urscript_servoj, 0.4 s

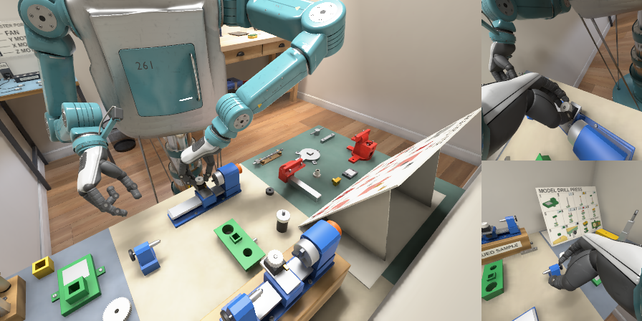R joints 2 20 -24 130 -1 -70 78, 439 -123 142, 32 56 -76, 87 -50 0, 20, tips 16 23 125, 15 72 125, 7 44 74. L joints 89 31 -121 110 89 -25 -25, 341 40 82, 0 0 -100, 11 99 0, 18, tips 15 -32 123, 25 -64 125, 6 -64 125. Torso joints 365. Base. Camera 833 23 503, -77 21 -61, 29 96 -3
servoj([0.0395, 0.3423, -0.4187, 2.2693, -0.0242, -1.2154, 1.3548]) # right
rq_move(202) # right
set_thumb([0.016, 0.023, 0.125]) # right
set_index([0.015, 0.072, 0.125]) # right
set_middle([0.007, 0.044, 0.074]) # right
servoj([1.5494, 0.5496, -2.1053, 1.9155, 1.5460, -0.4358, -0.4287]) # left
rq_move(208) # left
set_thumb([0.015, -0.032, 0.123]) # left
set_index([0.025, -0.064, 0.125]) # left
set_middle([0.006, -0.064, 0.125]) # left
set_torso([0.365])
set_base([0.000, 0.000, 0.0000])

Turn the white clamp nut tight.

servoj([0.0393, 0.3417, -0.4196, 2.2683, -0.0251, -1.2146, 1.3548]) # right
rq_move(201) # right
set_middle([0.006, 0.044, 0.073]) # right
servoj([1.4806, 0.6038, -2.0474, 2.0047, 1.0851, -0.4819, 0.1257]) # left
rq_move(195) # left
set_thumb([0.015, -0.030, 0.123]) # left
set_index([0.024, -0.066, 0.125]) # left
set_middle([0.006, -0.066, 0.125]) # left
set_base([0.000, 0.000, 0.0001])
